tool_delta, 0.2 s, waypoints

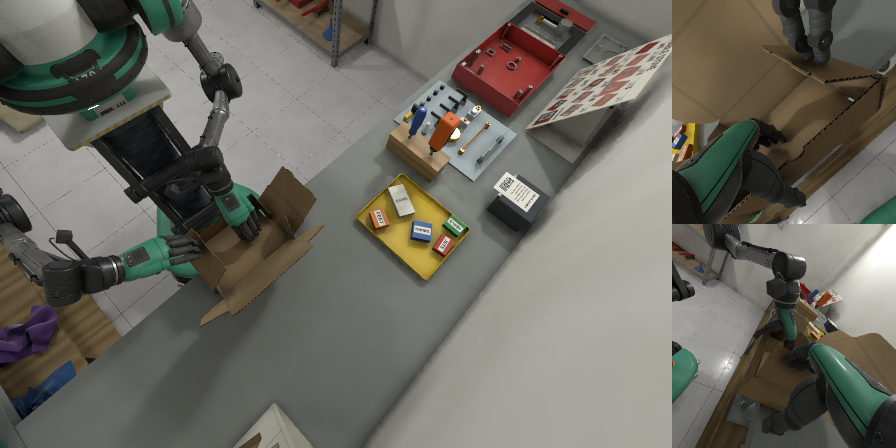R -346 739 209, 15 98 12, 77 -19 61, 86, tips 15 -4 124, 22 96 125, 4 98 125, -13 99 122, -28 99 105. L -233 831 334, -7 99 8, -58 -10 81, 81, tips 15 2 125, 21 -90 127, 4 -99 125, -12 -100 122, -28 -97 106. Base. Camera 1673, 5 92 38, 100 -6 0

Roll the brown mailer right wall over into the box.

R492509511505501495503t500500500i499506499m500500500r500500500l500500500 L499500510496500500512t500507499i501486498m501496501r500497500l500495498 B500500500
